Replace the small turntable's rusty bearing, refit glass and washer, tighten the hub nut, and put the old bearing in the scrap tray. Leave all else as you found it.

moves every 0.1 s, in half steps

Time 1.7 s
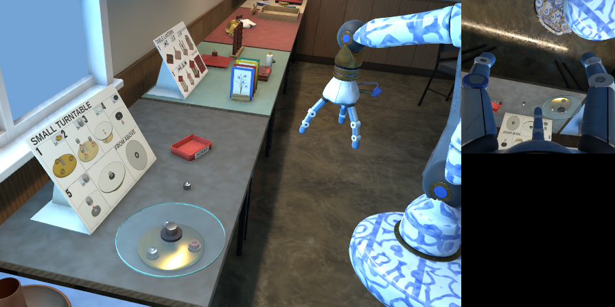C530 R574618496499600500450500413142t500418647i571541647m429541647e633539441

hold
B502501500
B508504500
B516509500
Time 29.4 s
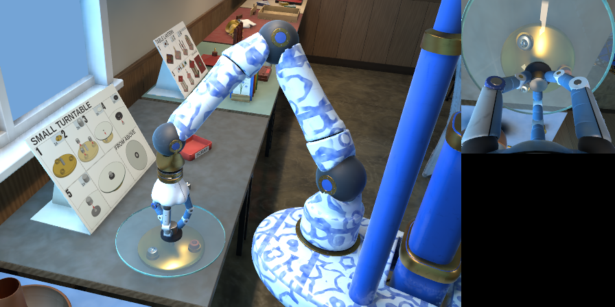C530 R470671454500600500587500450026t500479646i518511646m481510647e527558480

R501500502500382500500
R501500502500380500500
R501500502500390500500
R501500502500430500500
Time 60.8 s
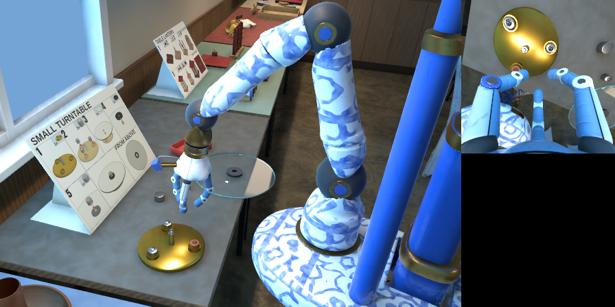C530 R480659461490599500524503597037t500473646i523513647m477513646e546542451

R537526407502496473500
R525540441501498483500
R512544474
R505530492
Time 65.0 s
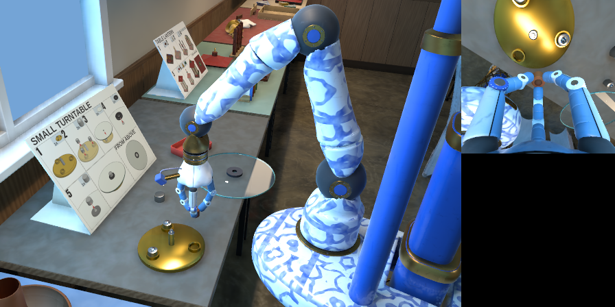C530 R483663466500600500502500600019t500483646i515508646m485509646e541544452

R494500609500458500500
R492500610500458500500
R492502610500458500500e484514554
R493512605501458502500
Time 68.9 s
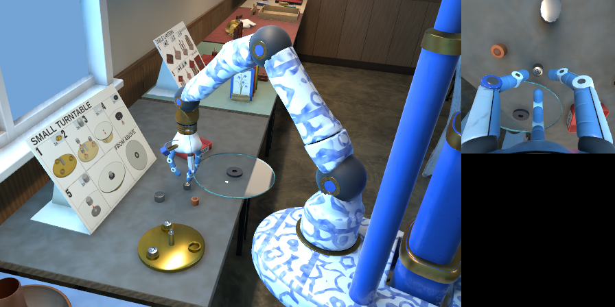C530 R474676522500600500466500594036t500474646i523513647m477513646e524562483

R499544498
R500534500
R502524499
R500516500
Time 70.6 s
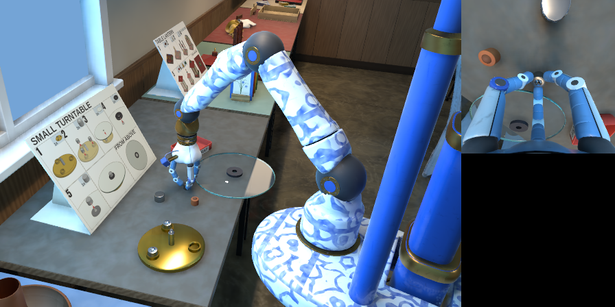C530 R474684522500600500466500594021t500482647i516509647m483510647e521566486

Rt500506497i493496496m508496496
Rt500509496i491495495m510495495
Rt500506497i493496496m508496496
Rt500506498
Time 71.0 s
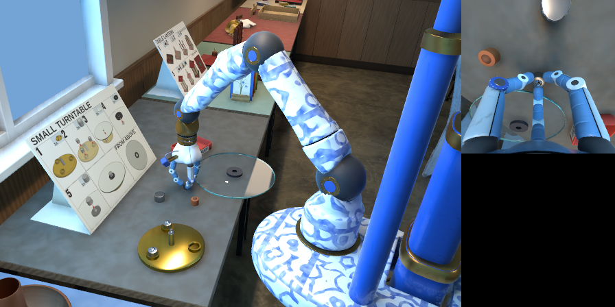C530 R474684522500600500466500594019t500483646i515509646m484509646e521566486

hold
hold
R500474500t500506497i492496496m508495496
R500448500i492495496
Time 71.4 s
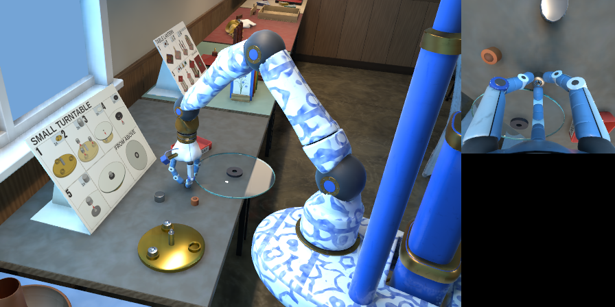C530 R474682522500600500466500594019t500483646i515509646m484509646e521565485

R500428493t500507497
R501424483500502500500m509495496
R507434458500510500500i491495496m509494496
R512450432500518500500t500508496i490494495m510494495
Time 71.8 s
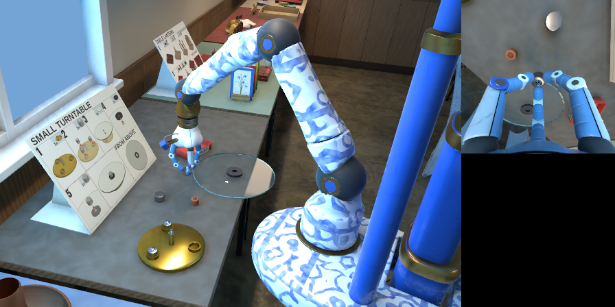C530 R475666516499600500471500596019t500483646i515509646m484509646e527557478

R513470413499522498500
R515490405499522498500
R517498401499522498500
R518498398500524500500
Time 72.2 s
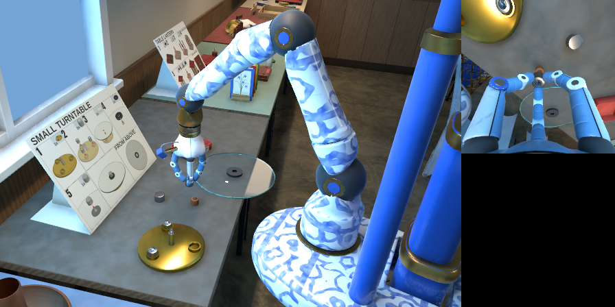C530 R478663495500600500487500599019t500484646i515509646m484509646e532549466

R515498397500524500500
R515500397499522498500
R515500397499522498500
R518500398499524498500
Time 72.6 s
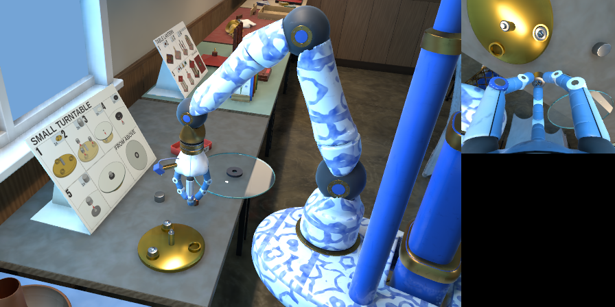C530 R481664473500600501504499600019t500484646i515509646m484509646e537545456

R518498398499524498500
R515502402497522499500
R512522416498518501500
R512542434500516500500
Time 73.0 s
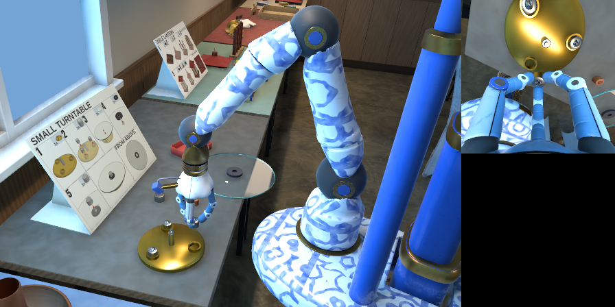C530 R484667453500600501520500598019t500484646i515509646m484509646e539544449

R506548464
R502544487
R500528500
hold
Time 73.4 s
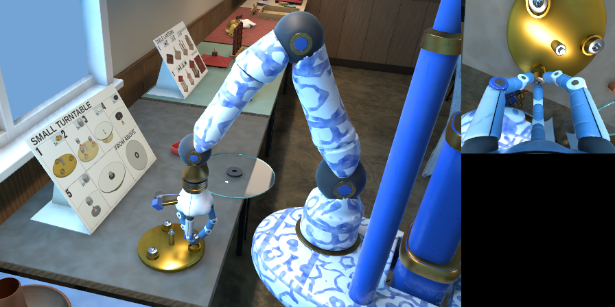C530 R484675450500600500522500598019t500484646i515509646m484509646e533547448

hold
hold
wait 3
R499508498
R498518497
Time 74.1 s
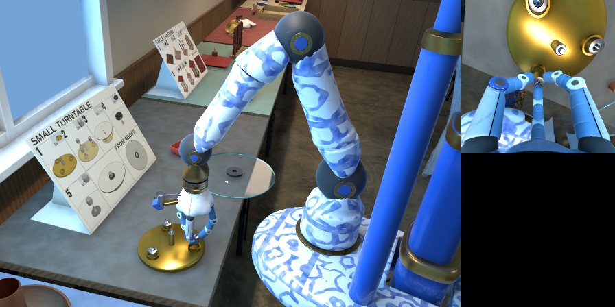C530 R484675450500600500522500598019t500484646i515509646m484509646e532547448

R498518497
R497514499
R501514502e487506510
R501514502
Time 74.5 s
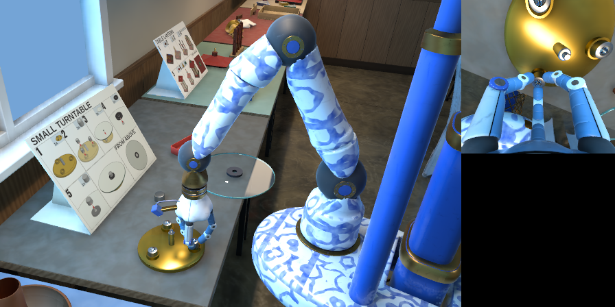C530 R484679450500600500522500598018t500484646i515509646m484509646e529548449

hold
Rt500507497m511493494
hold
R500500500
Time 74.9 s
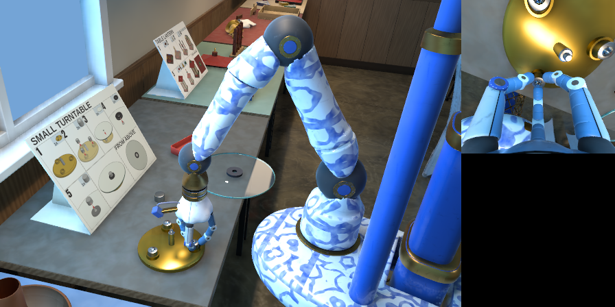C530 R484680450500600500522500598019t500484646i515509646m484509646e528549449

hold
hold
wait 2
R500500500500502500500t500504499i495497498m506497498
Rt500499500i499500500m501500500
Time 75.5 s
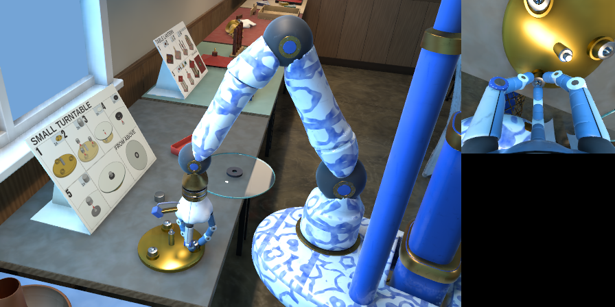C530 R484680450500600500523500597019t500483646i515509646m483509646e528549449

Ri501500500m499500500
Rt500499500i501501500m499501500
Rt500498499i502501499m498501499
Rt500497500i502501500m498501500
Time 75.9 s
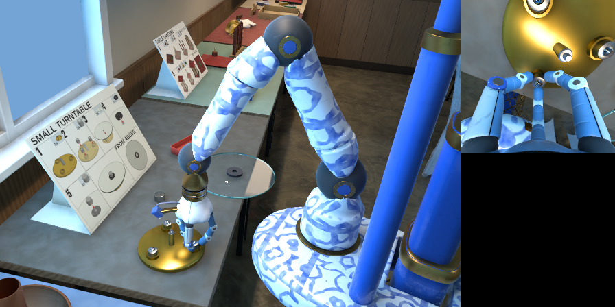C530 R484680450500600500523500597024t500481646i517510646m482510646e528549449

Rt500497500
R500482500t500496500i504502500m497502500
R500456500t500496500m498501500
R497430511498500501500
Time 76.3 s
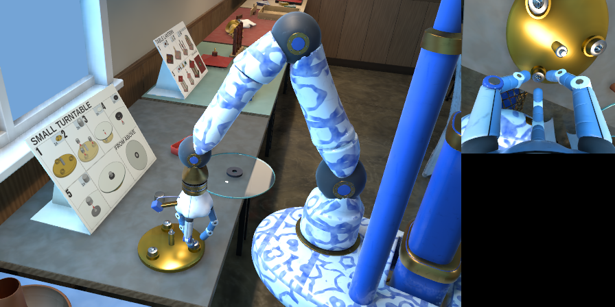C530 R484674450500600500523500597031t500476646i520512646m479512646e532547449

R490416530498502504500t500499501
R480430559497502511500
R469460591497504518500
R462484612496504524500
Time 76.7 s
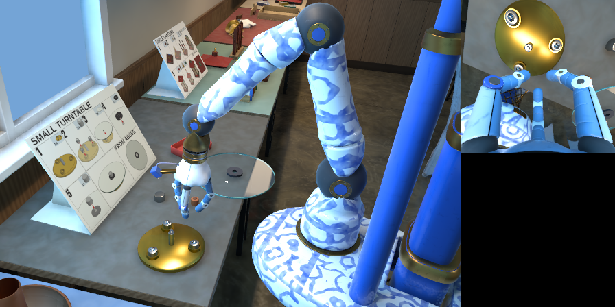C530 R479662465490599498525505597032t500476647i521512646m479512646e542543452

R461498617495504526500
R466502621496506528500
R471504623498506527500
R488504624496506528500
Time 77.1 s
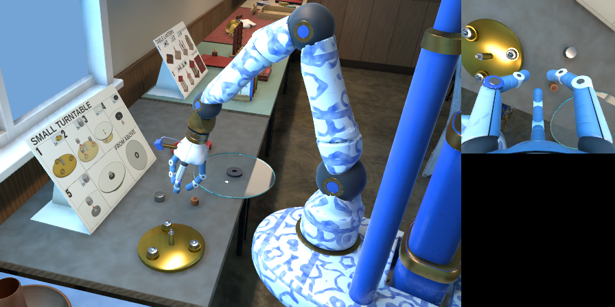C530 R472662490471595495526513596032t500476647i521512646m479512646e541545462

R510504625496504528500
R526504624495506531500
R534504622495506531500
R543504617497506530500
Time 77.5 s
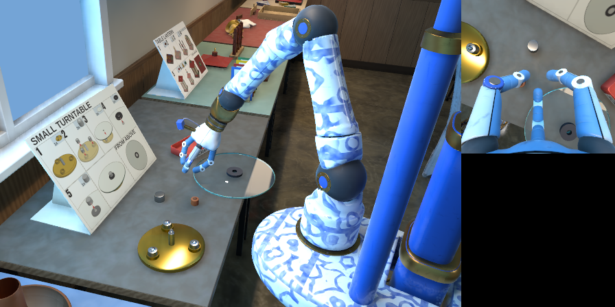C530 R476662513453588494527521594032t500476647i521512646m479512646e547549479

R552504613497506530500
R568504601495504531500
R586504588495504531500
R600504577494506529500
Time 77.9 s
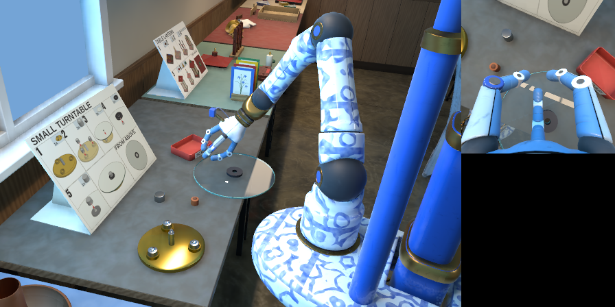C530 R493663537433574493525530592032t500476647i521512646m479512646e561555495

R605504570496506528500
R607506561496504528500
R612506554496504528500e586544537
R618506536495504526500e587542527
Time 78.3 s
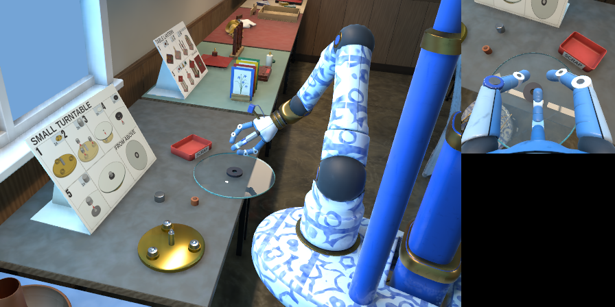C530 R517664550419559495521537590032t500476647i521512646m479512646e578562503

R623504514494504525500
R626506499496504524500
R624506493496504524500
R625508490494504525500
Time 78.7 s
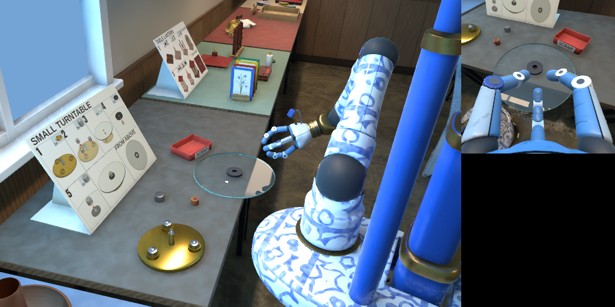C530 R544664550410543496517543589032t500476647i521512646m479512646e596570505

R623510491494502525500
R603528492496502524500
R574552495497502525500
R542574496495500526500
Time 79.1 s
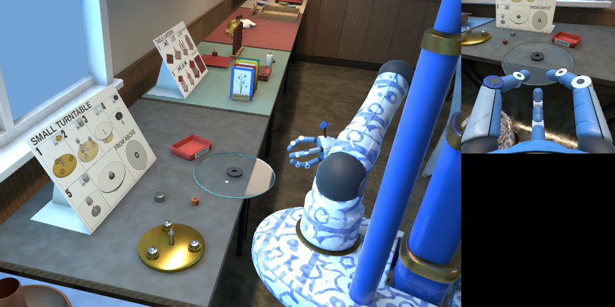C530 R563671548403526497510548587032t500476647i521512646m479512646e611584507

R518586499497500525500
R503582498499500522500
R499566498500500516500
R497542499501500509500
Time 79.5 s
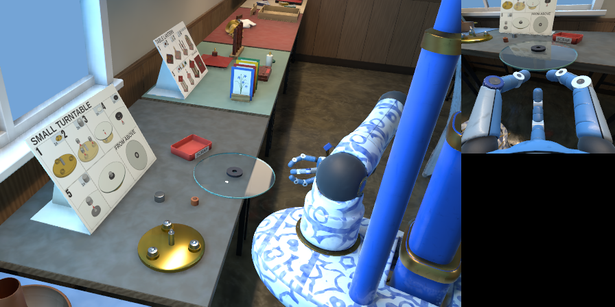C530 R565687548401511496502550587032t500476647i521512646m479512646e618607512

R497518499499502503500
hold
hold
hold
hold
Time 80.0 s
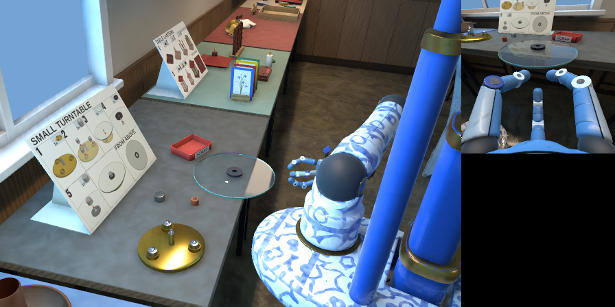C530 R564688548401510497503550587032t500476647i521512646m479512646e619610512

hold
hold
R481498500t500501499
R461498500t500505499i496498499m505498499
R452500501t500502500i499499500m501500500
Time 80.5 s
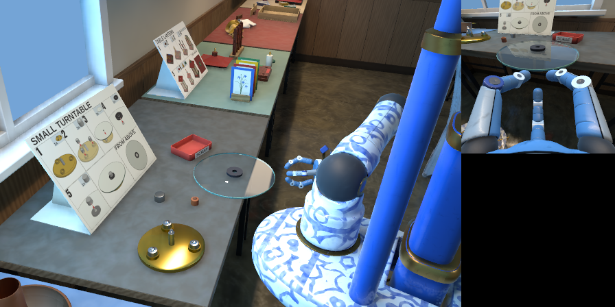C530 R560688548401510497503550587030t500478646i521512646m480511646e617609513

R451500499t500501500i499499500m502499500
R448498499t500504498i495497498m505497498
R444498496t500499501i500500501m500500501
R444500496t500498501
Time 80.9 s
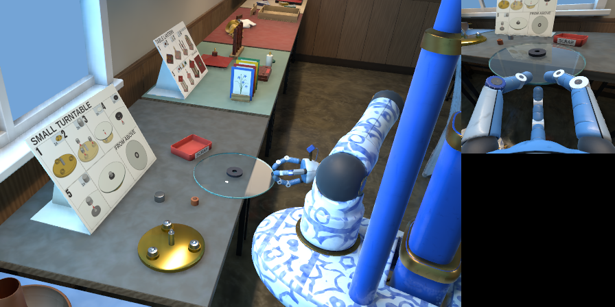C530 R549688548401510497502550587023t500481645i517510645m484510645e614608515

R445500498
R451500499t500499500
R458500497
R468502498
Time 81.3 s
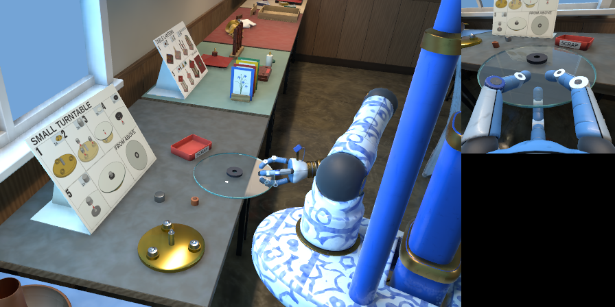C530 R538688547401510497502550587028t500478647i519511647m481511647e610607517

R476502498
R486502499500498500500
R495500499
hold
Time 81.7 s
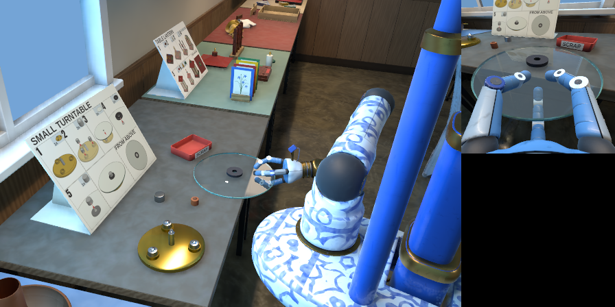C530 R535688547401510496502550587028t500478647i519511647m481511647e608608518

hold
Rt500503500i497498500m503498500
Rt500505500i495497500m505497500
Rt500505500
Rt500505500i495497500m505497500
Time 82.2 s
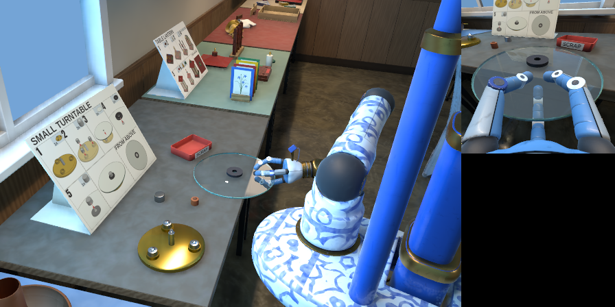C530 R535688547401510496502550587019t500482647i515509647m485509647e608608518

Rt500505500i495497500m505497500
Rt500505500i495497500m505497500
Rt500505500i495497499m501499499
Rt500505500i495497500
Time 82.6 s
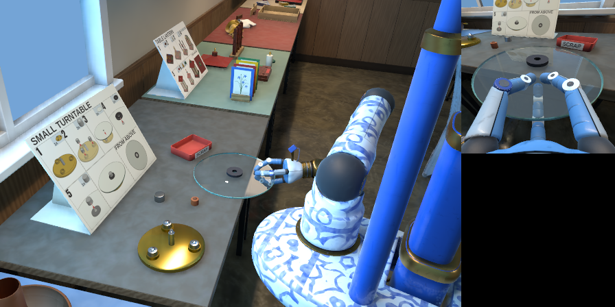C530 R535688547401510496502550587009t500488647i510506647m488507648e608608518

Rt500503500i495497500
Rt500499500i495497500
Rt500507496i491496494m510494495
Rt500520488i476488481m525485482
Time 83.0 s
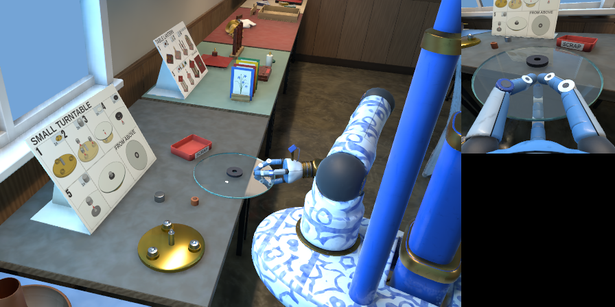C530 R535688547401510496502550587005t500490647i507503647m488507647e608608518

Rt500530478i466482465m537479466
Rt500529479i466482466m536479466
R503500501t500526480i469485469m535479468
hold
Rt500529477i466483464m538478463
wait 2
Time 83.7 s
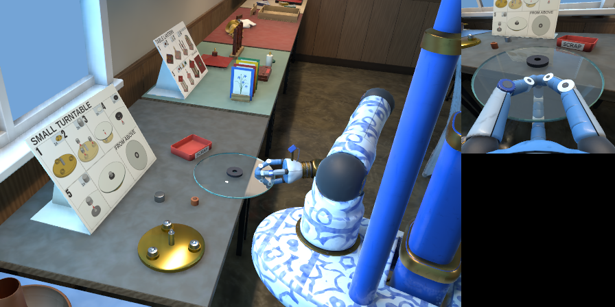C530 R535688547401510496502550587000t500494645i504500644m490507646e608608518

R503496501499502510500m537477463
R503494501499502522500
R503492501499500526500
R503490501499500526500
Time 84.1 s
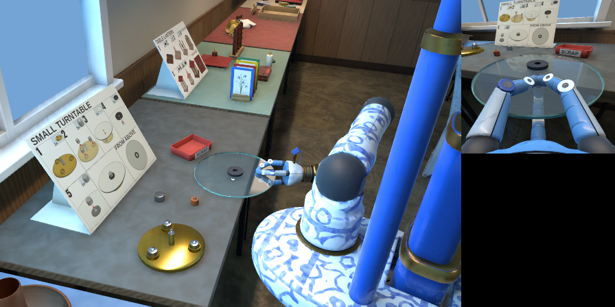C530 R535687547400496496495550586000t500494645i504500644m490507646e610615518

R503484501500500528500
R503476501500500528500
R500468500498500524500
R499462498499500522500t500530476m537477464
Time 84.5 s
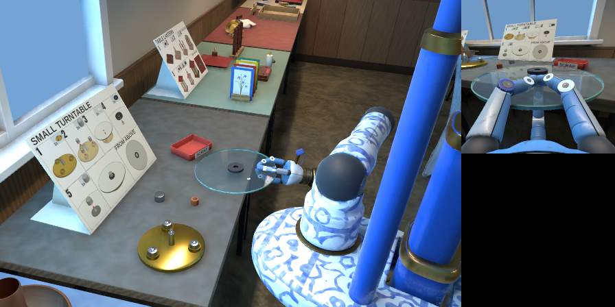C530 R535682547402479496486549586000t500493645i504501644m489507645e612622518

R499448498m538477463
R496438498499500510500
R489432493
R479438485500498507500i465482463
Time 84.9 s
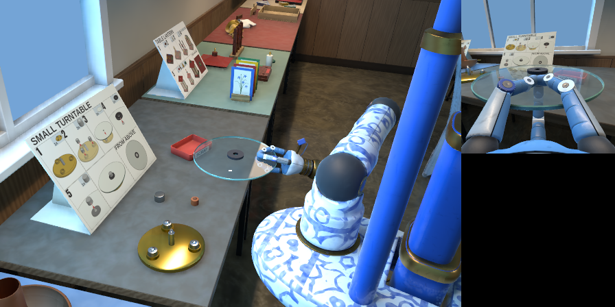C530 R534670546403476497485549586000t500493645i504501644m489507645e614614516

R461458470501490506500e493474500
R444474457501484506500e483496510
R434488449499482505500
R432492445499482505500
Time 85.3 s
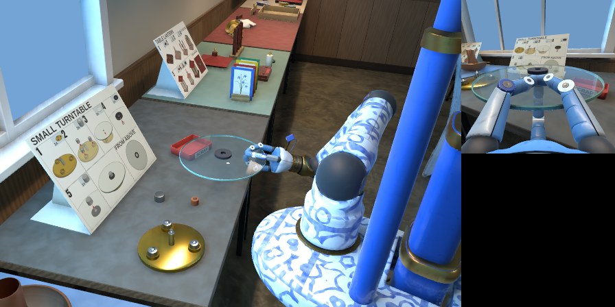C530 R524665539404476488477549584000t500493645i504501644m489507645e610609518

R434498442500482504500
R439496438500482504500
R442496435499482505500
R444494431499480505500
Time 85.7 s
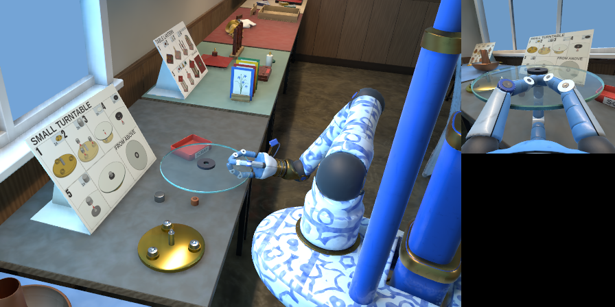C530 R508665524407476474465549580000t500493645i504501644m489507645e603610522

R449496431499480505500
R450496430499482505500
R454496427499482505500
R458494423499482505500
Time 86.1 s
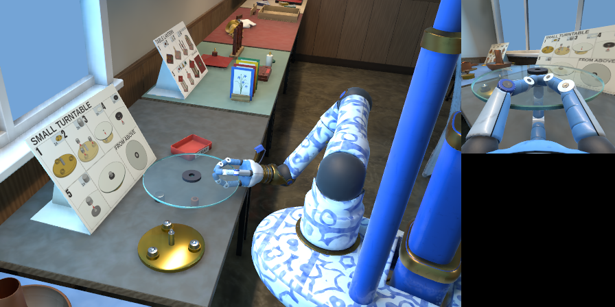C530 R498665508411475461454549574000t500493645i504501644m489507645e595611525

R463496420498480504500
R466496420498480504500
R470496420499480505500
R474494418499482505500
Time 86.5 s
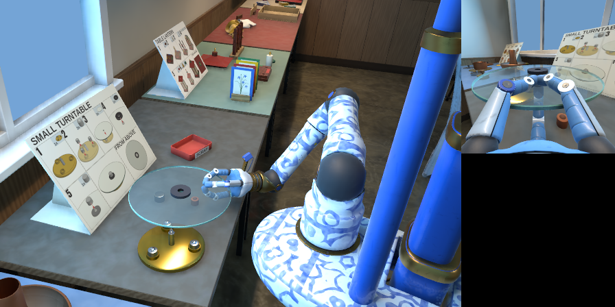C530 R491665490417475449444548567000t500493645i504501644m489507645e587612527

R479494415498482504500
R483496417498480504500
R487498424498480504500
R490500433498484504500
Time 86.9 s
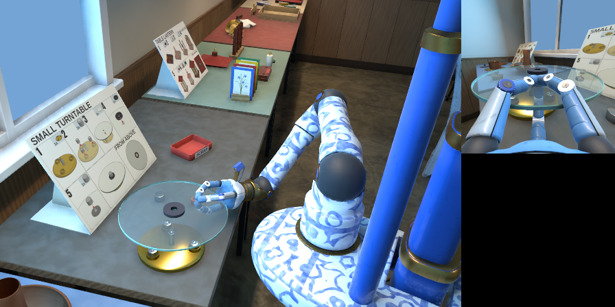C530 R487665473425476439436548559000t500493645i504501644m489507645e579615529

R493510457498490504500
R496520479m538478463
R499514494
hold
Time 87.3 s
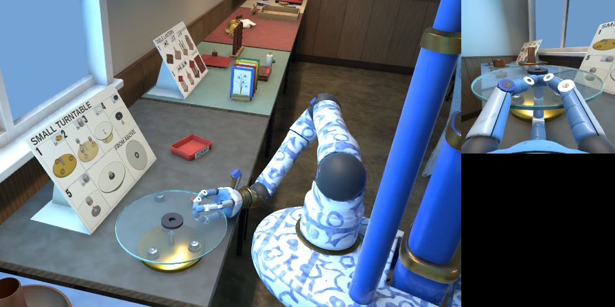C530 R486669469427476436434548557000t500493645i504501644m489507645e575619530

hold
R500496500496500505500
R502496499494500506500
hold
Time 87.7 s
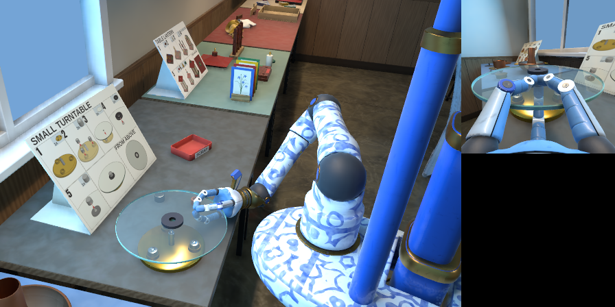C530 R486669469427475437434548557000t500493645i504501644m489507645e575619530

hold
R500496500496500505500
hold
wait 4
R499494498
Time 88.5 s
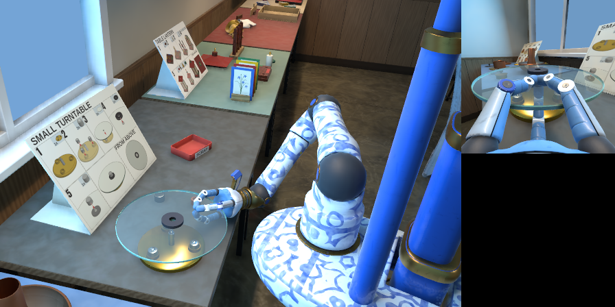C530 R486669469427474437434548557000t500493645i504501644m489507645e575620530

hold
hold
hold
R500502496498500501500
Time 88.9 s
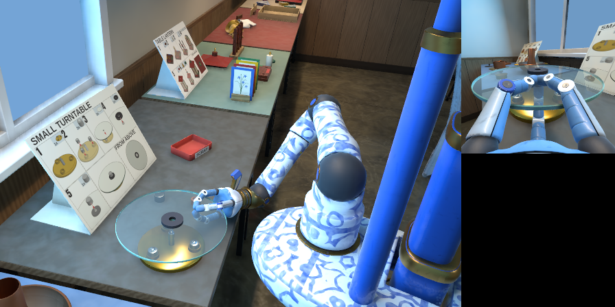C530 R486668469427474437434548557000t500493645i504501644m489507645e575620530

R498508492501500497500
R497510495502500496500
R499512498504500495500
R499512498506500494500
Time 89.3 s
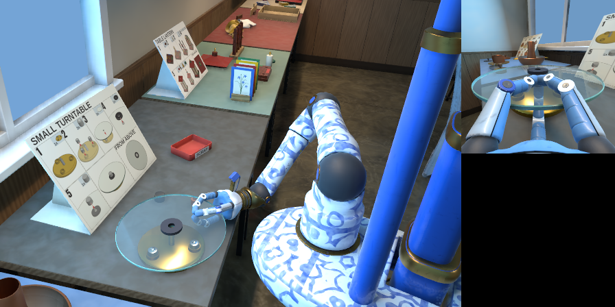C530 R486672468426482436437550559000t500493645i504501644m489507645e575618530

R499510498506500494500
R501504497502500496500
R502498499
Ri466481463
